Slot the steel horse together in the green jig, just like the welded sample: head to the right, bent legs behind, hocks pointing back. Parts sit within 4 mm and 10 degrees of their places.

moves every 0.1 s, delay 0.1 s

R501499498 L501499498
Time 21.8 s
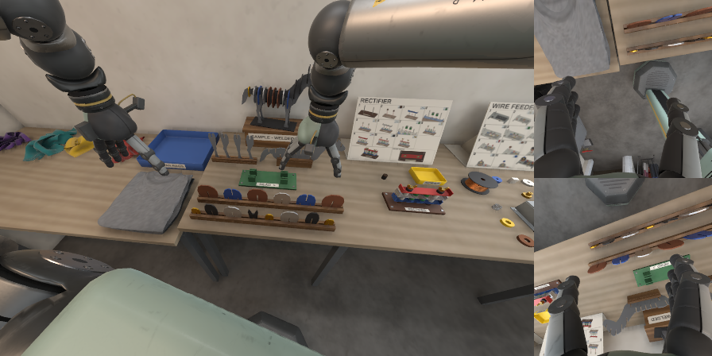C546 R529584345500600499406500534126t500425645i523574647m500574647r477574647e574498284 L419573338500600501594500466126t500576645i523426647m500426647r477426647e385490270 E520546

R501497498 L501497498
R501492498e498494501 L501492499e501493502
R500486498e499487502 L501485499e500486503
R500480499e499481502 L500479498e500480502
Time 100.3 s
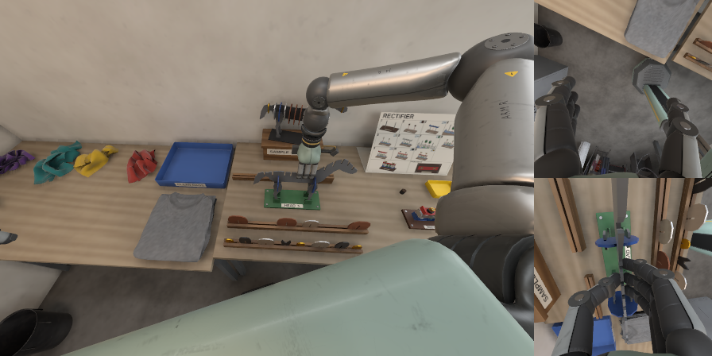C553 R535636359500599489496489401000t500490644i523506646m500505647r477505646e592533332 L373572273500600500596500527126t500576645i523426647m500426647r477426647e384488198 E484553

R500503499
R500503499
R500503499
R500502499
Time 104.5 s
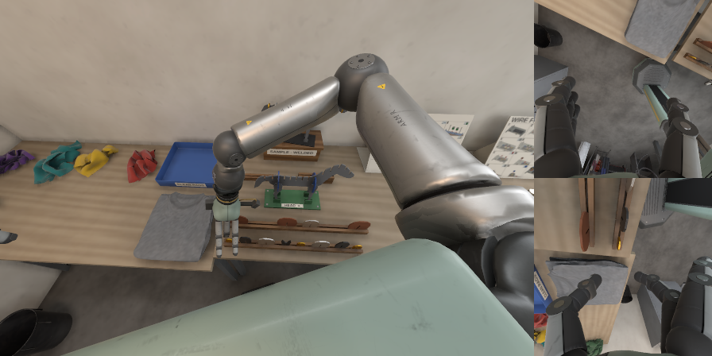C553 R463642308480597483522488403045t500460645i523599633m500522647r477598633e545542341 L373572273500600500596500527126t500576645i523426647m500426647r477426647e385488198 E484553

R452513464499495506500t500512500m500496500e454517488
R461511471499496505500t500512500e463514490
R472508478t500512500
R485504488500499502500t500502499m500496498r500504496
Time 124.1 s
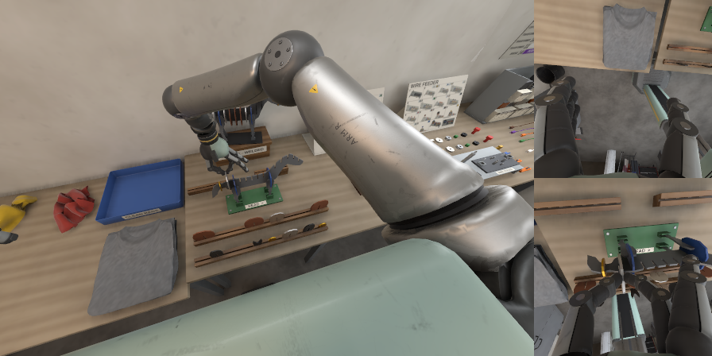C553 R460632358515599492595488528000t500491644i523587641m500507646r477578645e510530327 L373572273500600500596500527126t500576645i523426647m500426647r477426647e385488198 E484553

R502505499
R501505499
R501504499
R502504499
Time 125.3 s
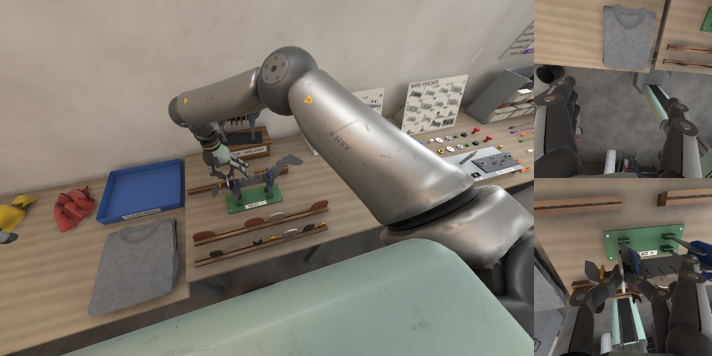C553 R460639358515599492595488528000t500491644i523587641m500507646r477578645e509535327 L373572273500600500596500527126t500576645i523426647m500426647r477426647e385488198 E484553

hold
R502499499
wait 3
R502501499t500510495m500485493
R502502499t500503499i500501500m500496498e498508500
Rt500499500m500501500
hold
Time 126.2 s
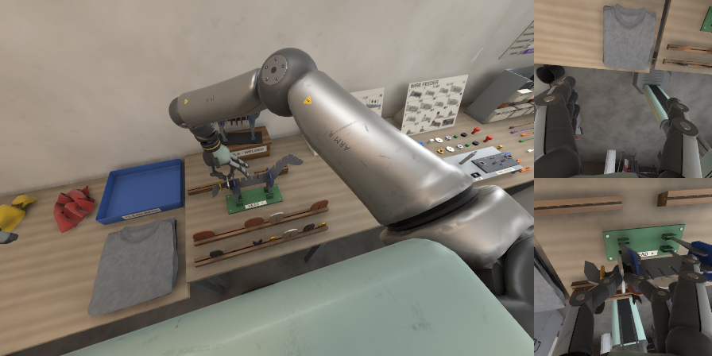C553 R460639358515599492595488528000t500490645i523587641m500508647r477578645e509536328 L373572273500600500596500527126t500576645i523426647m500426647r477426647e385488198 E484553

Rt500499500i500500501
R501499499i500498501m500501500
R501498499t500497500i500499500m500503500
R500497498t500492500i500505496m500508500r500509495
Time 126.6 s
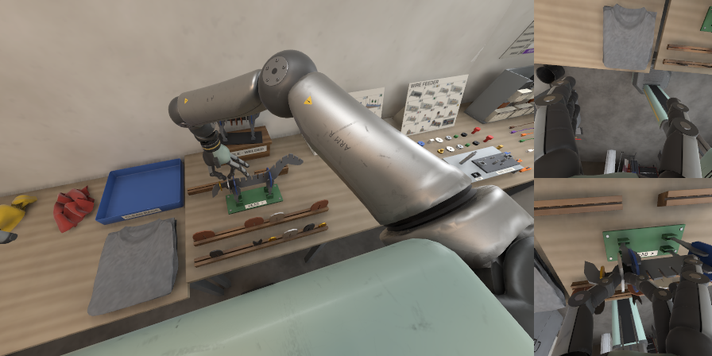C553 R460639358515599492595488528003t500489645i523586642m500509647r477578645e509536328 L373571273500600500596500527126t500576645i523426647m500426647r477426647e385488198 E484553

R500495498i500510493m500509500r500514492
R501492498t500495500i500516488m500506500r500514492
R505485495500503500500i500513491r500513492e506495503
R513479492499509500500i500509493r500510493e516487507
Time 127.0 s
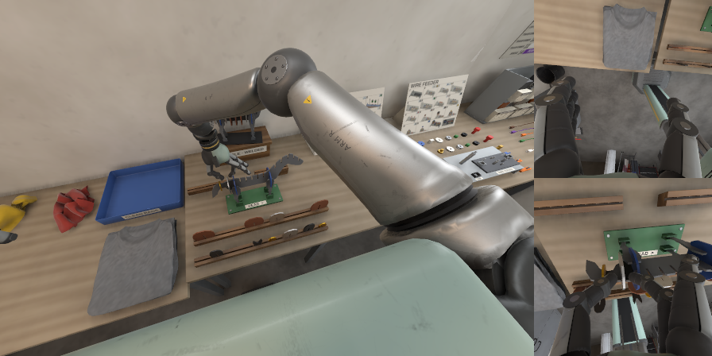C553 R460637358515599492595488528018t500482645i523591638m500517646r477592638e510534328 L373572273500600500596500527126t500576645i523426647m500426647r477426647e385488198 E484553

R528486484498517500500r500508493
R540499476497524500500i500506495r500505495
R545508473497527501500r500504497
R545512473497528501500
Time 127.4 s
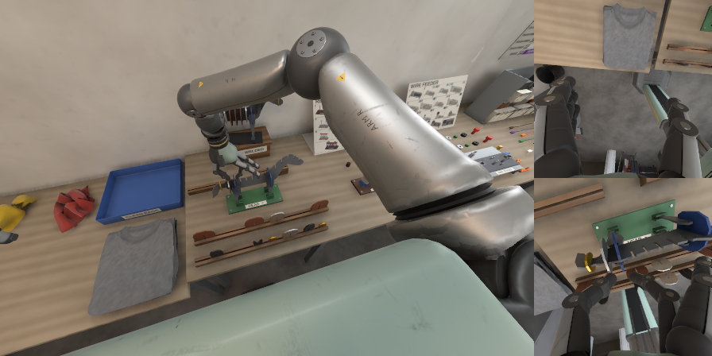C553 R472633350512598485599488500018t500481645i523600631m500517646r477601630e532532337 L373572273500600501596500527126t500576645i523426647m500426647r477426647e385488198 E484553

R544516472496528501500i500501499
R542517473496528501500
R542517473497527501500
R543517473497527501500i500502498
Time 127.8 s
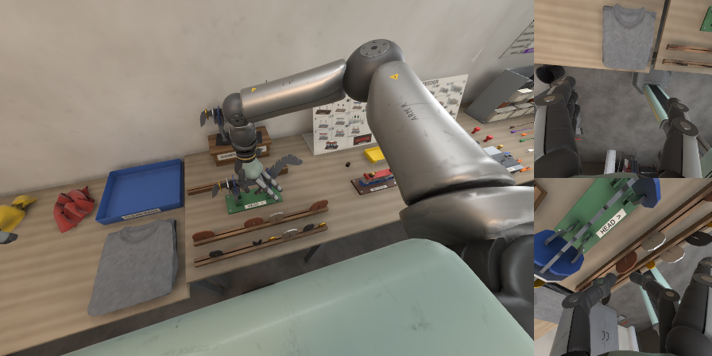C553 R490640339502598478591489460018t500481645i523601631m500517646r477603629e558540342 L373572273500600500596500527126t500576645i523426647m500426647r477426647e385488198 E484553

R543518473497528502500e561519494
R543519473497528502500e561520489
R543519473497527502500e561524483
R543521473498528503500
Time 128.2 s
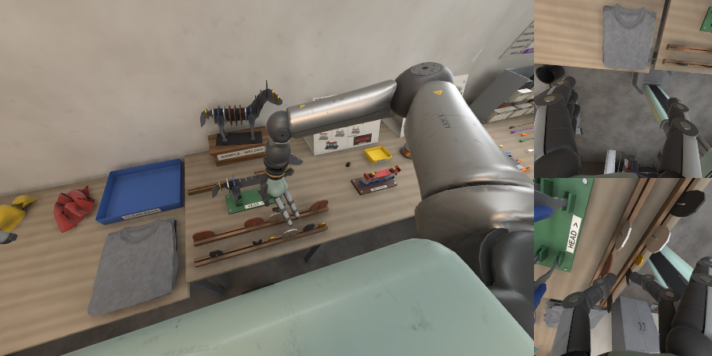C553 R507648327491597476568488427018t500481645i523601631m500517646r477603629e585549337 L373571273500600501596500527126t500576645i523426647m500426647r477426647e385488198 E484553

R541521475498527503500
R538522476498525502500
R527520482499518502500
R516517489500510501500
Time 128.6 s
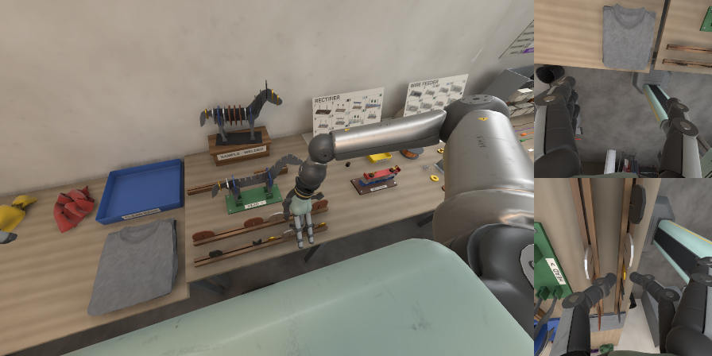C553 R522656318480596479539488409018t500481645i523601631m500517646r477603629e603555327 L373571273500600500596500527126t500576645i523426647m500426647r477426647e384488198 E484553

R507510495500504500500
hold
R500499500
R501499500500500500500
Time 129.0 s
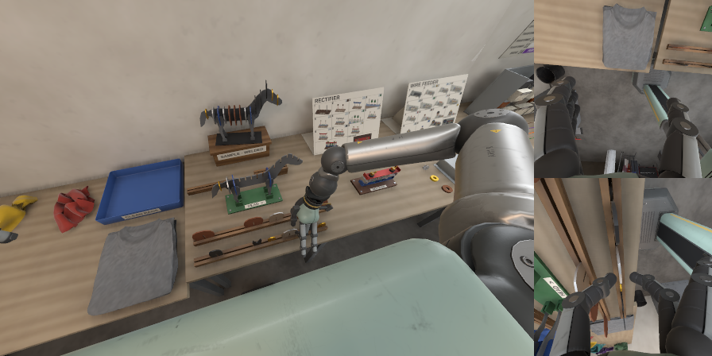C553 R526661316477595480530488405018t500481645i523601631m500517646r477603629e609558323 L373572274500600500596500527126t500576645i523426647m500426647r477426647e384488198 E484553

R501500499t500502500i500502498m500499500
R500504499t500505500m500495500
R499508500t500505500
R498509500t500505500m500495500
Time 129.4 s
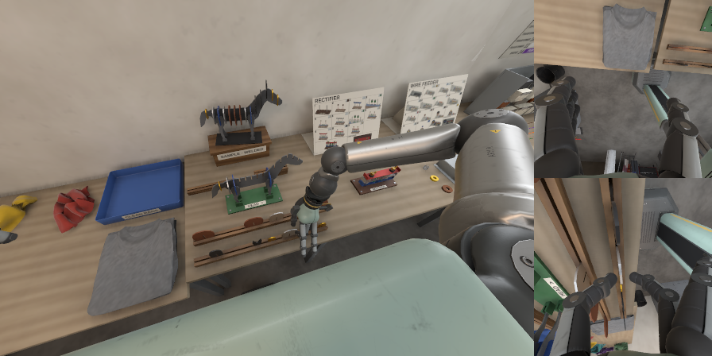C553 R526662316477595480530488405013t500484645i523601631m500515647r477603629e608559324 L373571274500600500596500527126t500576645i523426647m500426647r477426647e384488198 E484553

R499508500t500505500m500495500
Rt500505500m500495500
R500501499t500505500m500495500
Rt500505500m500495500
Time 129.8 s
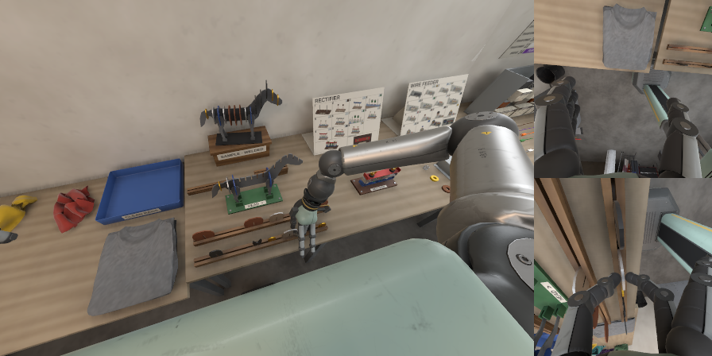C553 R526665316477595480530488405003t500489645i523600631m500510647r477603629e607560324 L373572274500600500596500527126t500576645i523426647m500426647r477426647e385488198 E484553

Rt500503499i500502498m500496498
Rt500507496i500499500m500487493r500498502
Rt500512493i500497503m500479488r500494505
Rt500514493i500495504m500478488r500493506
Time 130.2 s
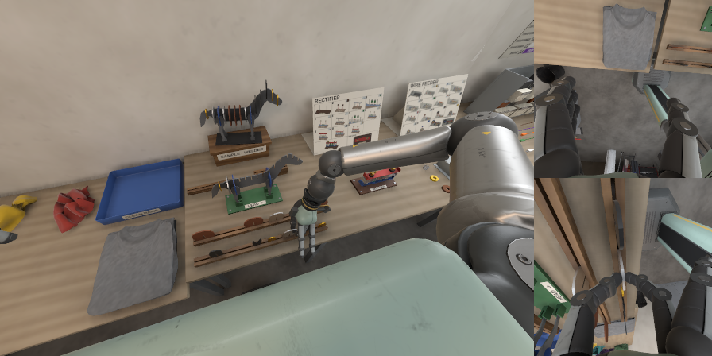C553 R525665316477595480530488405000t500491645i523599632m500508647r477602629e607560324 L373571274500600500596500527126t500576645i523426647m500426647r477426647e384488198 E484553

Rt500514493i500494504r500494505
Ri500494504r500494505
Ri500493504r500493505
R500499499i500493504
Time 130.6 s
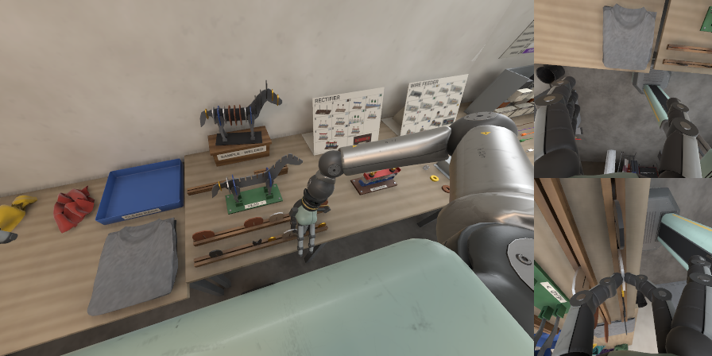C553 R525665316477595480530488405000t500492644i523591638m500508646r477594637e607560324 L373571274500600500596500527126t500576645i523426647m500426647r477426647e384488198 E484553

Ri500493504
R500498499i500493504r500496502
R500499499i500493503r500496502
R500499499r500496502
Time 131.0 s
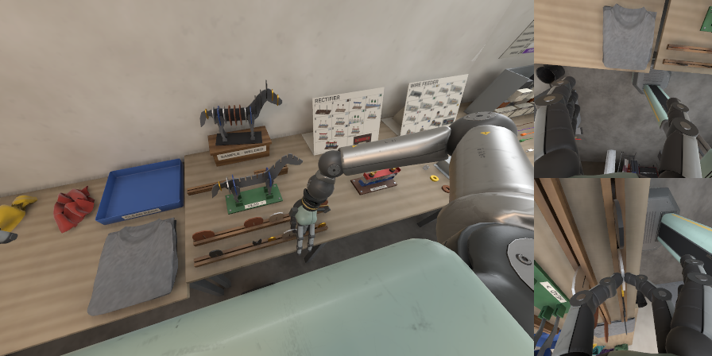C553 R525665316477595480530488405000t500492644i523583643m500508646r477588640e607560324 L373571274500600500596500527126t500576645i523426647m500426647r477426647e384488198 E484553

Ri500496502r500495503
R500498499r500495503
R500495499
R500491499
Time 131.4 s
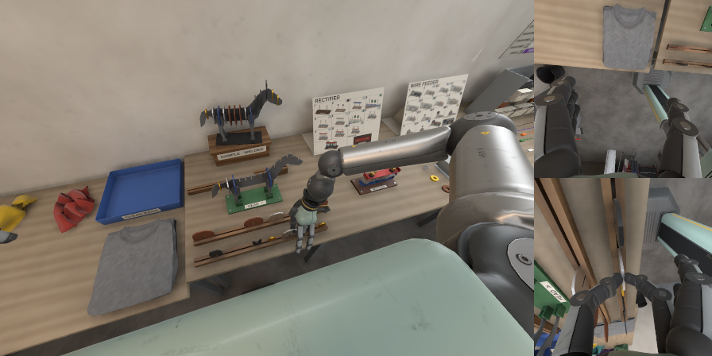C553 R525665316477595480530488405000t500492644i523578645m500508646r477582644e607560324 L373571274500600500596500527126t500576645i523426647m500426647r477426647e384488198 E484553

R500488499
R497482502500504500500
R490475507500512500500e499488502
R482471513500519501500e496487504
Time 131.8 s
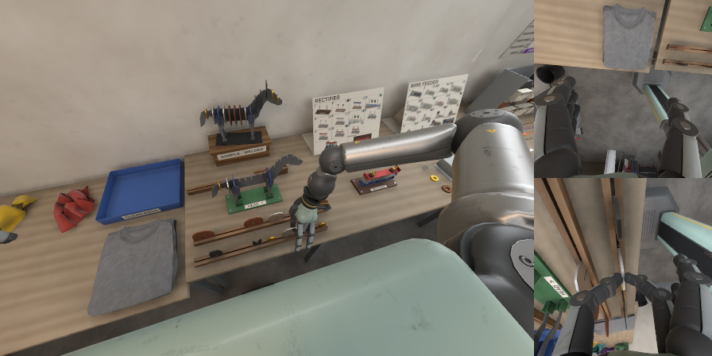C553 R524660316477595481528488405000t500492644i523578645m500508646r477581644e608558324 L373571274500600500596500527126t500576645i523426647m500426647r477426647e384488198 E484553

R475470518500524501500e492489507
R472470520500527501500e489490509
R470470520500528502500e484489511
R470472520500527502500
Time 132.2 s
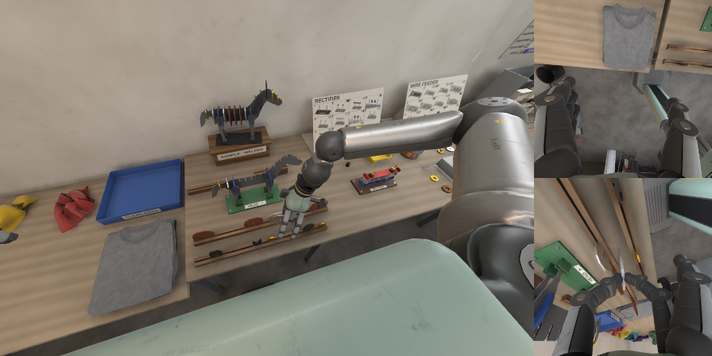C553 R514647324471595490495488401000t500492644i523578645m500508646r477581644e605553327 L373572274500600500596500527126t500576645i523426647m500426647r477426647e384488198 E484553

R470472521500527502500
R470472521500528501500
R470472521501528501500
R470473520501528501500
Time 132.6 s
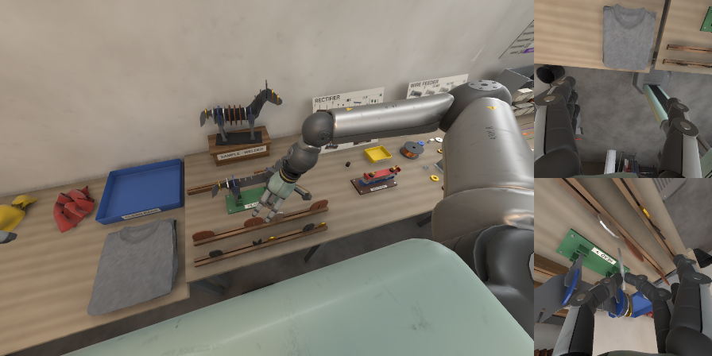C553 R501635334468595503456487411000t500492644i523578645m500508646r477581644e596548332 L373571274500600500596500527126t500576645i523426647m500426647r477426647e385488198 E484553

R469473521501528502500
R469474521501528502500e459483513
R469474522501528501500e455479511
R468478522501528501500e451476508
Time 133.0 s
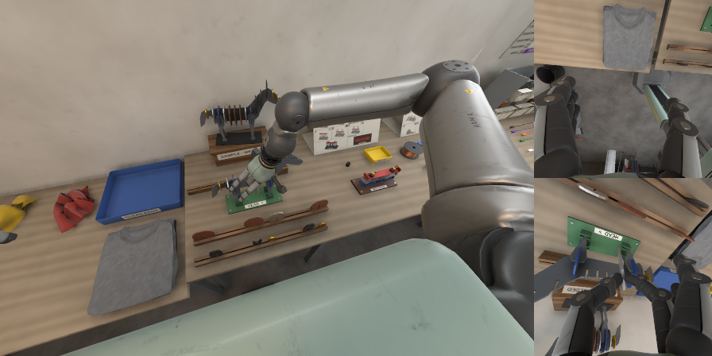C553 R488625343470594517424487437000t500492644i523578645m500508646r477581644e580542338 L373572273500600500596500527126t500576645i523426647m500426647r477426647e385488198 E484553

R468486522501526501500e450478505
R474494518501520501500e460487503
R486506510500510500500e476500502
R497511503
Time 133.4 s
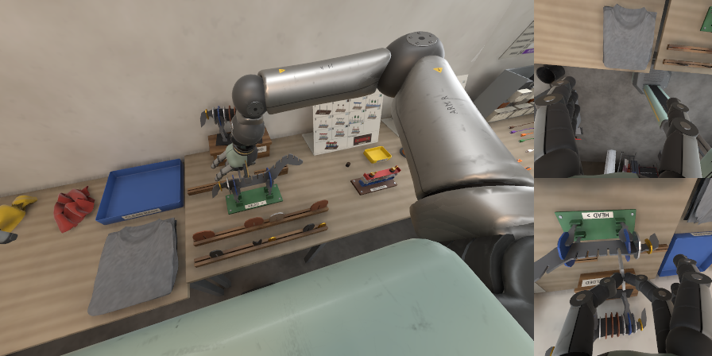C553 R474619353479594528405487470000t500492644i523578645m500508646r477581644e559534341 L373572273500600500596500527126t500576645i523426647m500426647r477426647e385488198 E484553

hold
hold
hold
R500499499
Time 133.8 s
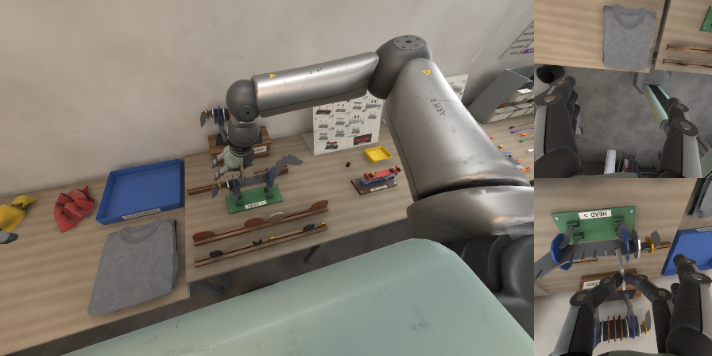C553 R473622354479594528405487471000t500492644i523578645m500508646r477581644e558535341 L373572273500600500596500527126t500576645i523426647m500426647r477426647e385488198 E484553

hold
R502501500500500499500
R503501500499499499500
R503501500499499499500
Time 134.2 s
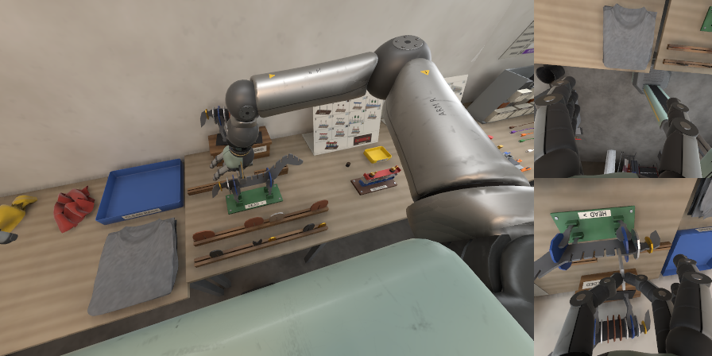C553 R473622354480594527405488471000t500492644i523578645m500508646r477581644e558535341 L373572273500600500596500527126t500576645i523426647m500426647r477426647e385488198 E484553

R503502500
R502504499
R502504499
R501504499
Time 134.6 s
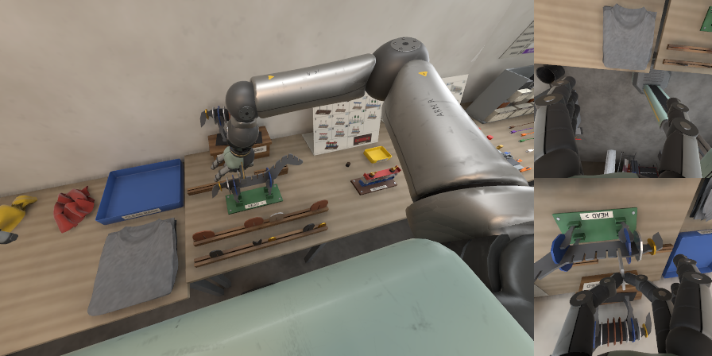C553 R473624354480594526405489470000t500492644i523578645m500508646r477581644e558536341 L373572273500600500596500527126t500576645i523426647m500426647r477426647e385488198 E484553

R501505499
R502505499
R502505499
R502504499
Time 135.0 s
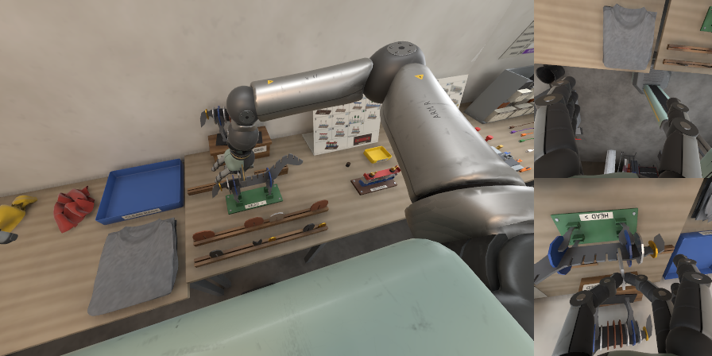C553 R473626354480594526405489470000t500492644i523578645m500508646r477581644e558538341 L373572273500600500596500527126t500576645i523426647m500426647r477426647e385488198 E484553

R501504499
R501505499
R501505499
R502504500
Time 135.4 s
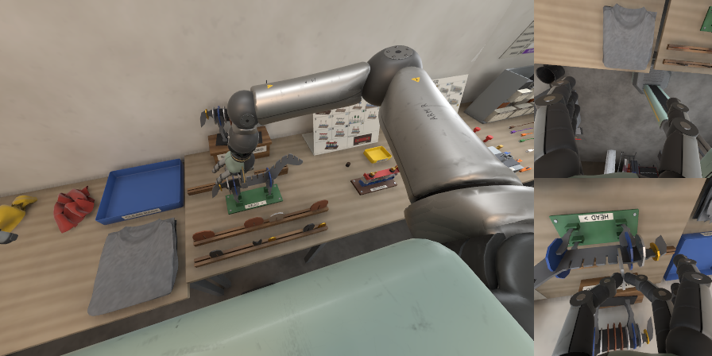C553 R473629354480594526405489470000t500492644i523578645m500508646r477581644e557540342 L373572273500600500596500527126t500576645i523426647m500426647r477426647e385488198 E484553

R502504499
R502505499
R501505499
R501505499
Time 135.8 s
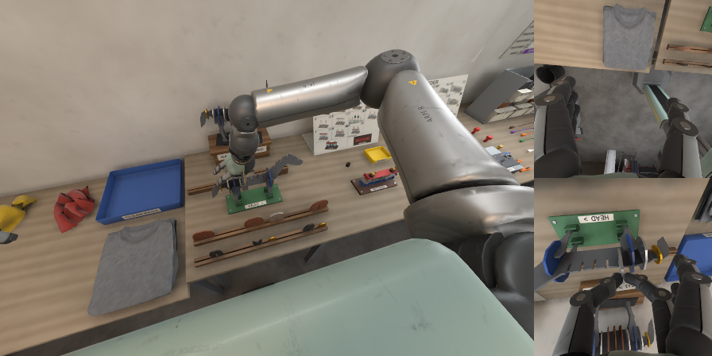C553 R474631354480594526405489470000t500492644i523578645m500508646r477581644e557541342 L373572273500600500596500527126t500576645i523426647m500426647r477426647e385488198 E484553

R501504499
R502504499
R502504499
R502505499
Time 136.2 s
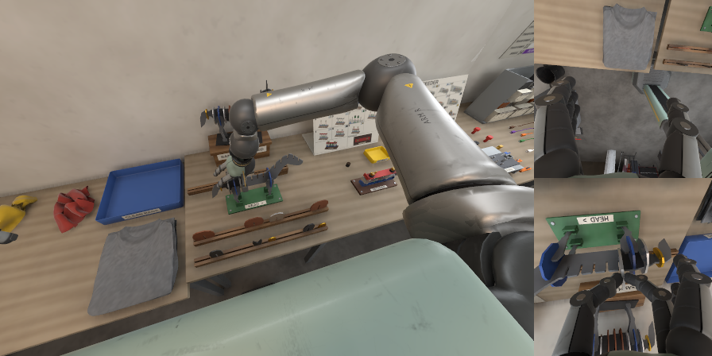C553 R473634354480594526405489470000t500492644i523578645m500508646r477581644e557543342 L373572273500600500596500527126t500576645i523426647m500426647r477426647e385488198 E484553

R501505499
R501505499
R501505499
R501505499
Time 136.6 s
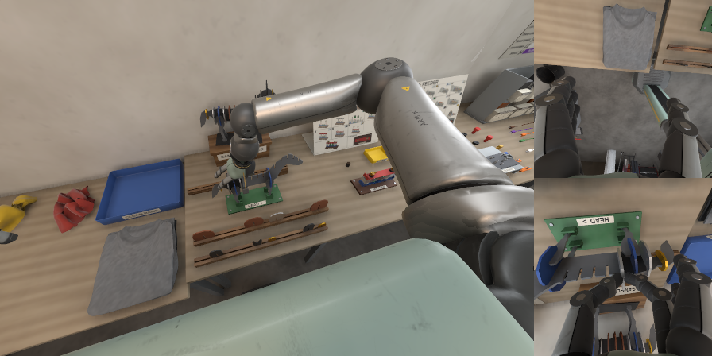C553 R473636354480594526405489470000t500492644i523578645m500508646r477581644e557544342 L373572273500600500596500527126t500576645i523426647m500426647r477426647e385488198 E484553

R501504499
R501502500
hold
hold
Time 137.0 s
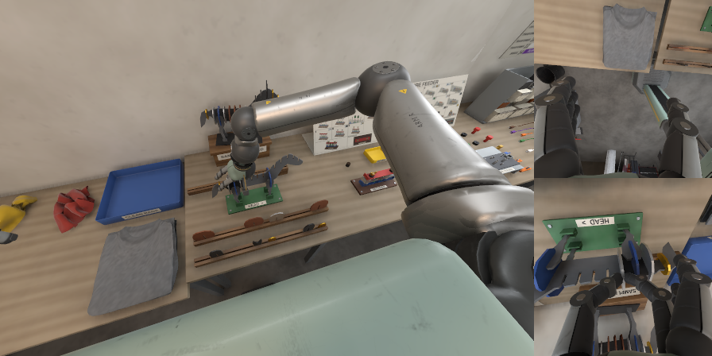C553 R473638354480594526405489470000t500492644i523578645m500507646r477581644e557545342 L373572273500600500596500527126t500576645i523426647m500426647r477426647e385488198 E484553

hold
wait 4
R501501500t500509496m500486493
R501502500t500502499m500496499
R501502499t500499500m500501500e497498500
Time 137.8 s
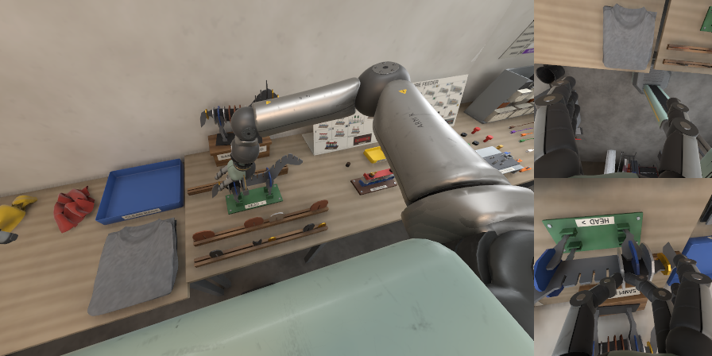C553 R473638355480594526405489470000t500492644i523578645m500508646r477581644e557546342 L373572273500600500596500527126t500576645i523426647m500426647r477426647e385488198 E484553

hold
Rt500499500
R502498500m500501500
R502497500t500497500m500504500
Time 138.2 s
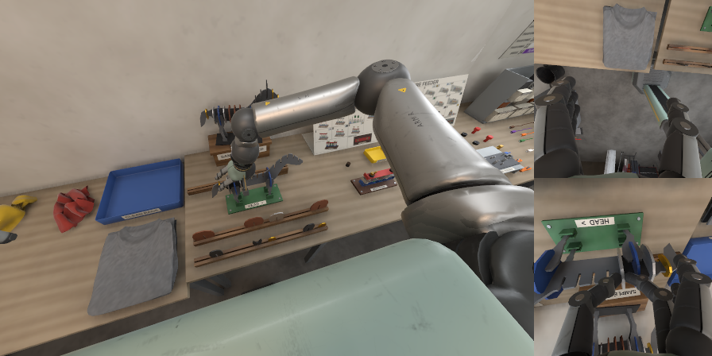C553 R473639355480594526405489470002t500489645i523578645m500509646r477581644e557545342 L373571273500600500596500527126t500576645i523426647m500426647r477426647e385488198 E484553

R503496500t500492500i500510495m500509500r500509495
R503495499i500515491m500507500r500515490
R504494499500499500500i500519488m500504500r500515490
R505491495500495500500r500512491
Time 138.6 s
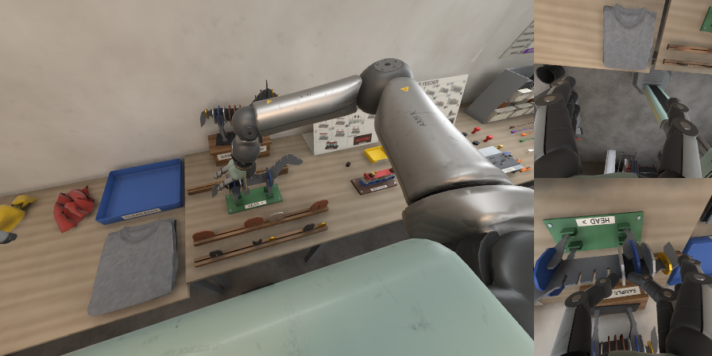C553 R474637355480594526405488470016t500483645i523588640m500516646r477591638e558544342 L373571273500600500596500527126t500576645i523426647m500426647r477426647e385488198 E484553

R507489490500490499500i500510493r500508493
R510497485499481499500i500506495
R511507482499474500500r500503497
R512513482499471500500
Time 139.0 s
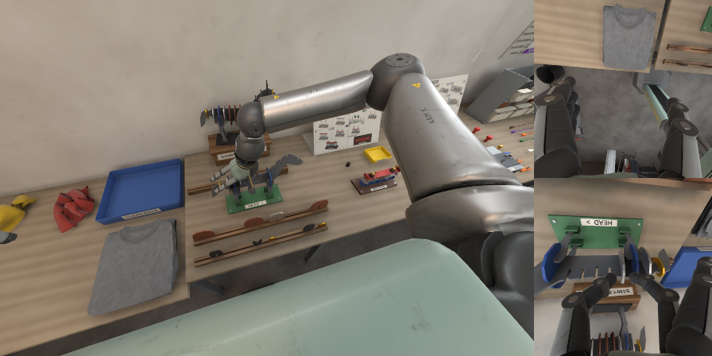C553 R476635351477595523411489455018t500481645i523601631m500517646r477600631e563542342 L373572273500600500596500527126t500576645i523426647m500426647r477426647e385488198 E484553

R512515482499471499500i500503497
R511516482499470499500e514506498
R510515482499470499500e512503498
R510515483500470499500e509504499
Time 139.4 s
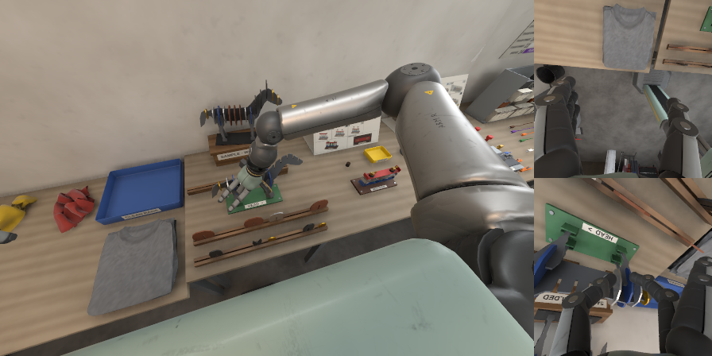C553 R480641343471595510439489422018t500481645i523600632m500517646r477602629e571546341 L373571273500600500596500527126t500576645i523426647m500426647r477426647e385488198 E484553

R510515483500471499500e506505499 Le499499502
R510515483500470499500e502504500
R511517482499470499500e498505500
R510514483499470499500
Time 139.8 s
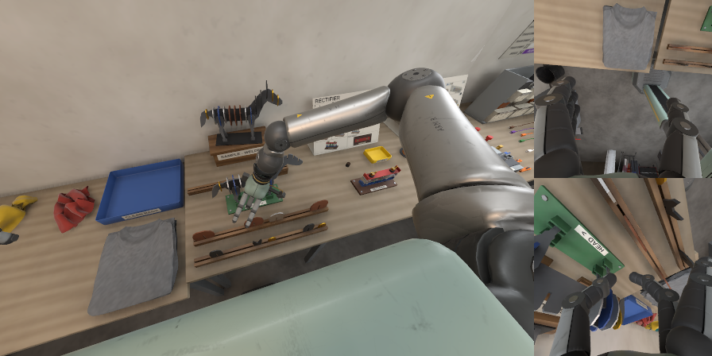C553 R484648336471596496478489403018t500481645i523600632m500517646r477602629e573547341 L373572273500600500596500527126t500576645i523426647m500426647r477426647e385488198 E484553

R510515483500471499500
R508515485500475499500
R507514487500480499500
R505508492500489500500
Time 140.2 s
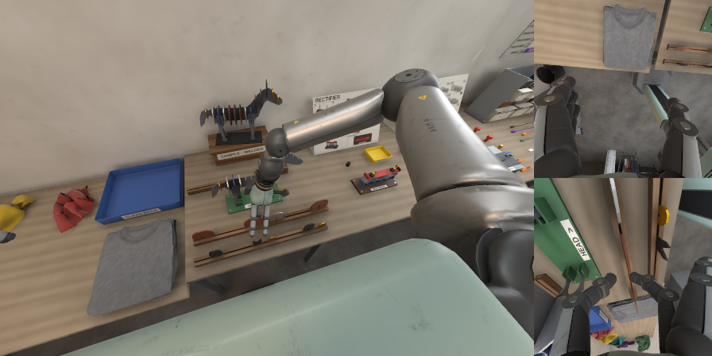C553 R488655328477596483523489403018t500481645i523600632m500517646r477602629e570549341 L373571273500600500596500527126t500576645i523426647m500426647r477426647e385488198 E484553

R502502497500496500500
R502500499
hold
hold
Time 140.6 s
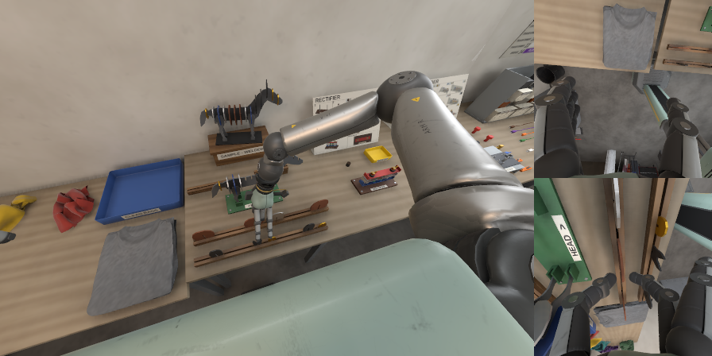C553 R489657327478596481530488405018t500481645i523600632m500517646r477602629e569549341 L373571273500600500596500527126t500576645i523426647m500426647r477426647e385488198 E484553

hold
R502505499t500503500i500503497m500497500
R502510499499500501500t500505500m500496500
R502511499m500496500
R503508499499500501500t500505500m500496500
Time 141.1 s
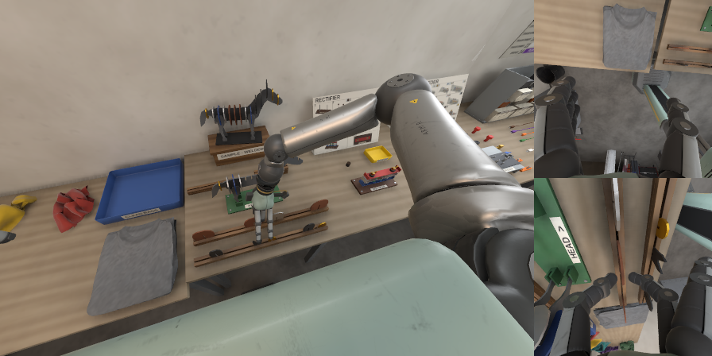C553 R489659327478596481530488405014t500483645i523599632m500515646r477602629e570551341 L373571273500600500596500527126t500576645i523426647m500426647r477426647e385488198 E484553

R502504499t500505500m500496500
Rt500505500m500496500
Rt500505500m500495500
Rt500505500m500495500
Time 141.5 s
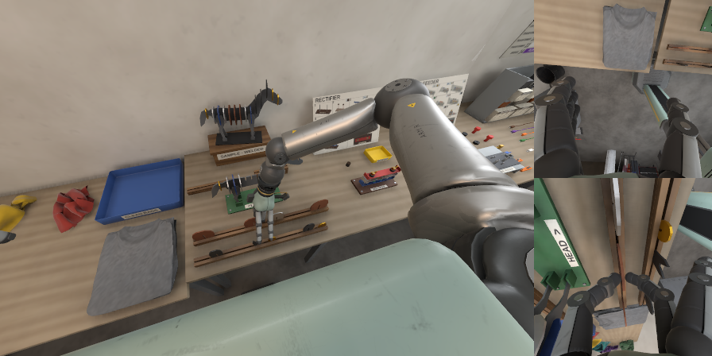C553 R490661327477595480530487405004t500489645i523599632m500510646r477602629e570552341 L373571273500600500596500527126t500576645i523426647m500426647r477426647e385488198 E484553

Rt500502499m500497499
Rt500507496i500501499m500488494r500498502
Rt500512493i500498502m500480489r500495504
Rt500514493i500495504m500479488r500494505
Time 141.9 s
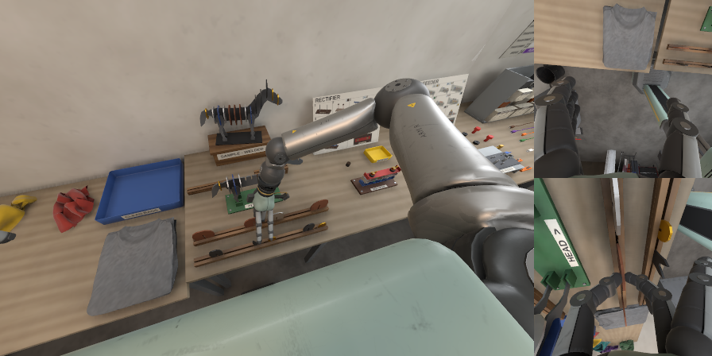C553 R490661327477595480530487405000t500491645i523599632m500508647r477602630e570552341 L373571273500600500596500527126t500576645i523426647m500426647r477426647e385488198 E484553

Ri500494504m500479489r500494505
Ri500494504r500494505
Ri500494504r500493505
Ri500493504r500493504
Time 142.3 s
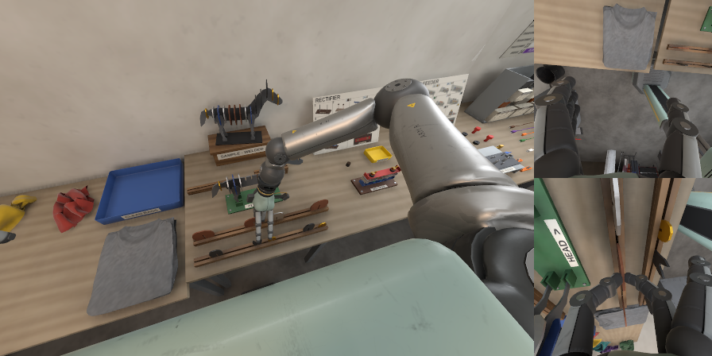C553 R490661326477595480530487405000t500492644i523592638m500507646r477595635e570552341 L373571273500600500596500527126t500576645i523426647m500426647r477426647e385488198 E484553

Ri500493504r500493504
R501497500i500494503r500493504
R501494499i500494503r500493504
R501490499i500495503r500493504
